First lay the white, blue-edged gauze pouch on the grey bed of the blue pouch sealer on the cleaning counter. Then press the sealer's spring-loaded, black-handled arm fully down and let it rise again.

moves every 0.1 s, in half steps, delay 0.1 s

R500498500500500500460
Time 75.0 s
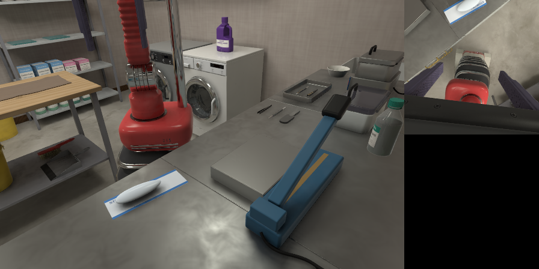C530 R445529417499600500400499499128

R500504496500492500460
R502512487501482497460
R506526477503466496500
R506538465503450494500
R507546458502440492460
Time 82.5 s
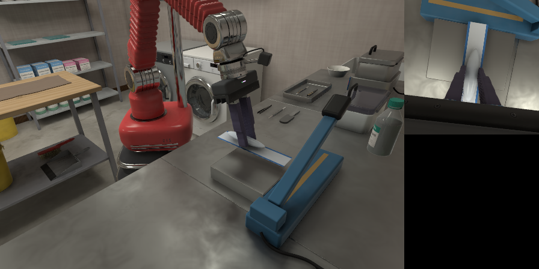C530 R528588389519596482432500427027

hold
hold
hold
hold
R513502486
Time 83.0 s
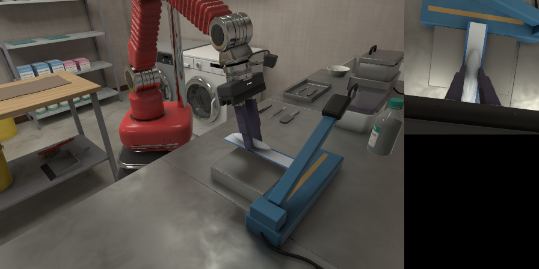C530 R530589388520596481430500429027

R526508473500498500500
R536516461
R538518460
R531524468
R521526480500500500534
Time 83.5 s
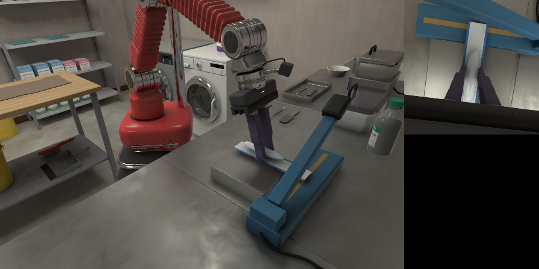C530 R538592380520596481430500428027

R509516491
hold
R500500500
hold
hold
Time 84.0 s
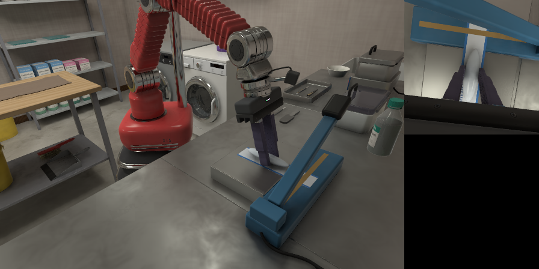C530 R539596378519596482430500428035

hold
hold
hold
hold
hold
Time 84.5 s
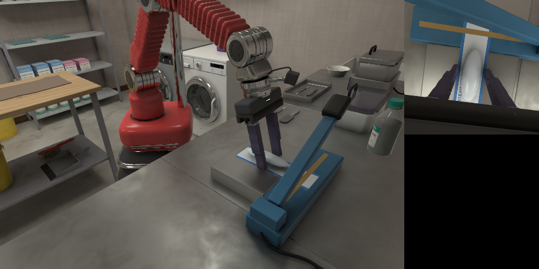C530 R539596378520596481430500428061

hold
R496478505
R494456510499498498460
R504428516496498497460
R517414520496500497460
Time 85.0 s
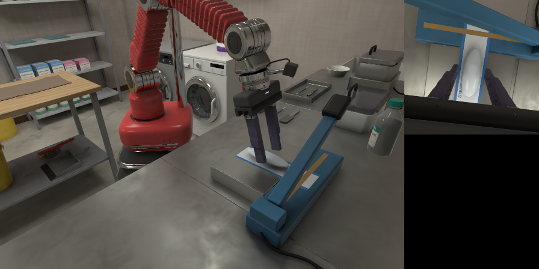C530 R539590379521596481431500428061

R539400522494500494500
R552402522494500494460
R561402525494500492460
R563404521492500493466
R570410513492500493500
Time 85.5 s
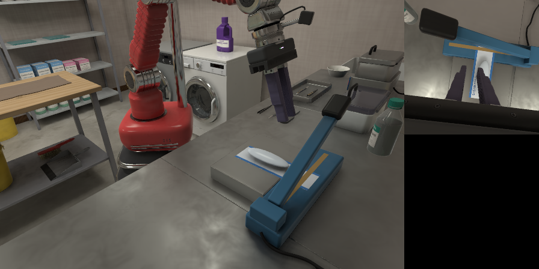C530 R550566385525594476431500428021

R580424501494500494500
R587450481497500495500
R587472468498500496500
R571494463
R550500471
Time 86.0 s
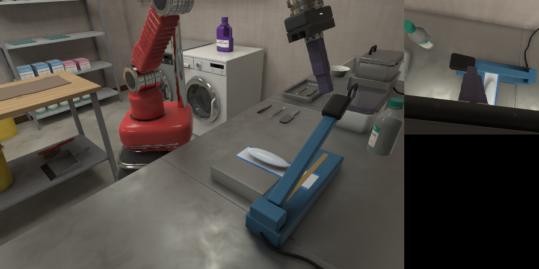C530 R571552382529592472430500428000

R526504481
hold
hold
R500498500499500498500
hold
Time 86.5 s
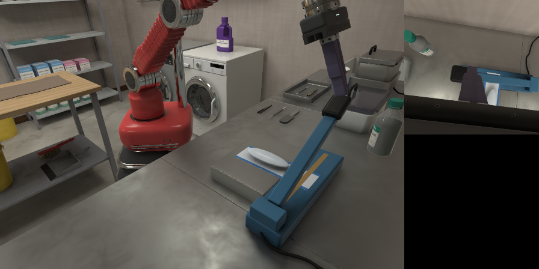C530 R575553379529591472430500428000

hold
R505512504
R507528510
R514546513
R516554517
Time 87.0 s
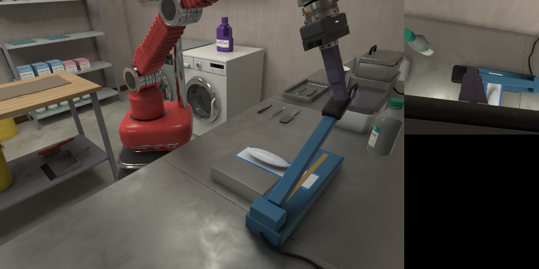C530 R576557380530591472430500428000

R519566519
R517570520
R517572518
R513568516
R510562511
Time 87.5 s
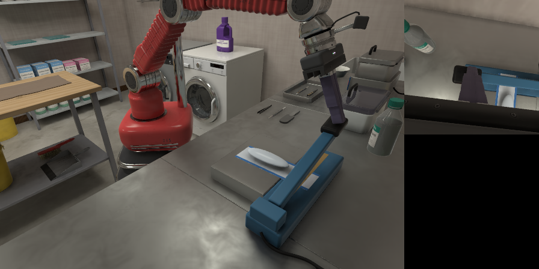C530 R581574384530591472431500428000

R506556508
R504546507
R503538505
R502522504
hold
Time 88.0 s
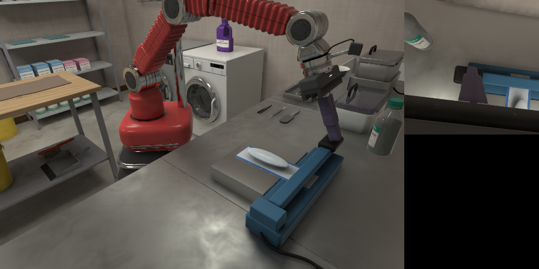C530 R582586386530591471431500428000

hold
hold
hold
hold
hold
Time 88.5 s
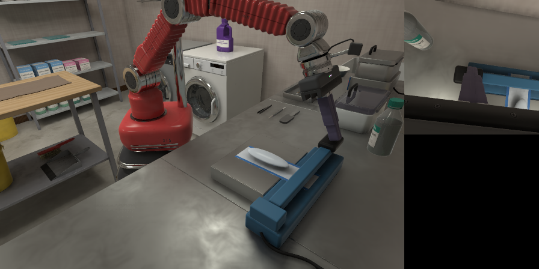C530 R582586386530591471431500428000

hold
hold
hold
hold
hold
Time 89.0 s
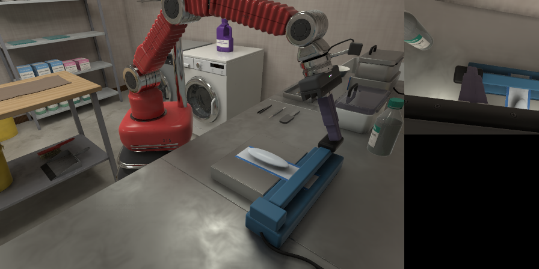C530 R582586386530591471431500428000

R500490500
R497470499
R494440494
R491424491
R486416487
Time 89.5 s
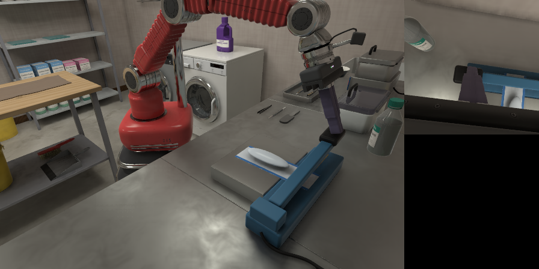C530 R582578385530591472431500428000

R483418484500500500540
R480416479500500500540
R475416479500500500540
R462422493500500500540
R448432516501500502540
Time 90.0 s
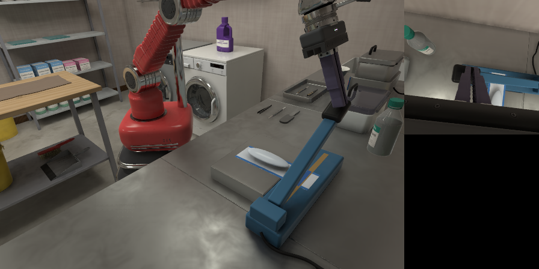C530 R576558381529592472431500428010

R433452545502500504540
R424474565503500505540
R422486575505500504540
R426488573505502504540
R442492558505502504540
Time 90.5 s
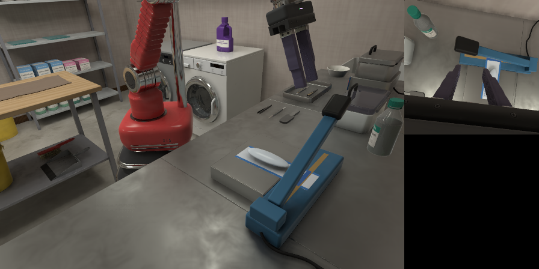C530 R559550394527593474431500428055

R459494542502500504540
R479498520502498504540
R491496509501500502540
R500498500503500501540
R501496502502500499532
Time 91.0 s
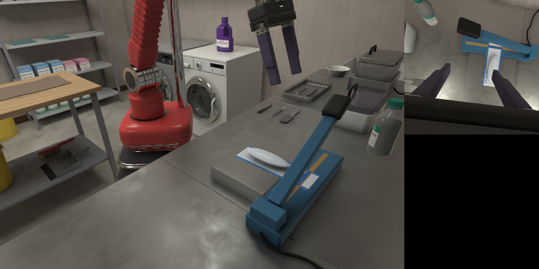C530 R551549401525594475430500428100

hold
hold
R500498500
hold
hold
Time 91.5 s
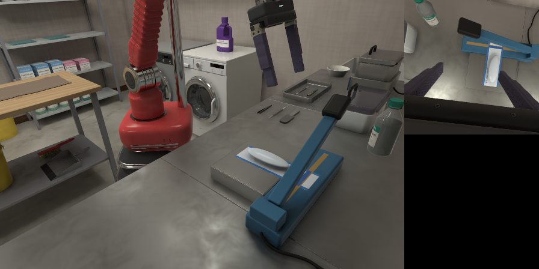C530 R551549401526594476431501428128

hold
hold
hold
hold
hold
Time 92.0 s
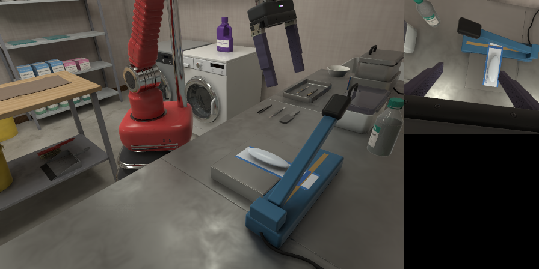C530 R551549401526594476431501428128

hold
hold
hold
hold
hold
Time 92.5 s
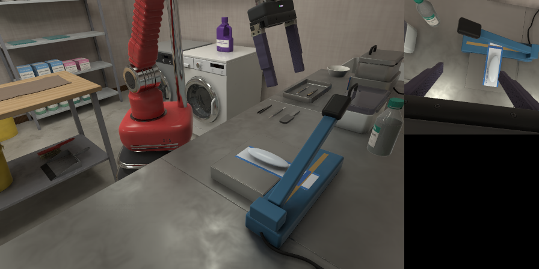C530 R551549401526594476431501428128

done
